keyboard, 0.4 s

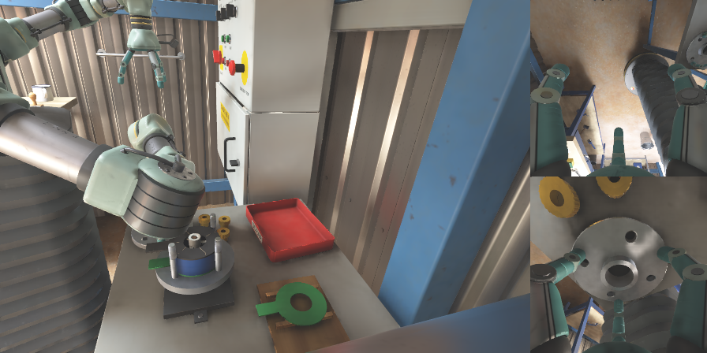R -243 436 599, 0 100 0, -69 -1 -72, 113, tips 0 -60 147, 58 34 145, -58 33 145. L -372 134 954, 0 100 0, 71 0 -71, 142, tips 0 82 147, 71 -41 147, -71 -41 147. Base. Camera 462, 2 43 90, 100 -5 0

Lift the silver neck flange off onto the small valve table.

R> thumb 0 -2 0 index -11 -7 3 middle 11 -7 3
